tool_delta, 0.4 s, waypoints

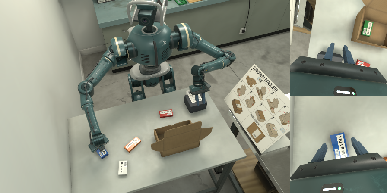R -378 1240 674, -24 92 30, 79 0 62, 78. L 261 1126 892, 11 90 -43, -97 0 -26, 28. Base. Camera 1284, -6 76 65, 100 8 0

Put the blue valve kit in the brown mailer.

R490500524500500500500 L500500500 B500500500
